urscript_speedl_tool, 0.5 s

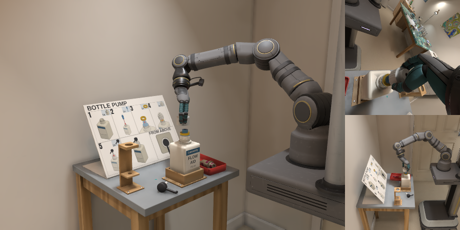R 41 233 1083, -1 100 1, -6 1 -100, 39, tips 11 12 105, 17 64 105, 2 65 106. Base. Camera 1263, 0 20 98, 100 0 0

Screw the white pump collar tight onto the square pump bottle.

speedl(in_tool([0.002, -0.001, 0.019, 0.01, -0.01, -0.07]), a=5)
rq_move(177)
set_thumb([0.000, 0.000, 0.000])
set_index([0.000, 0.000, 0.000])
set_middle([0.000, 0.000, 0.000])
set_base([0.000, 0.000, 0.000])
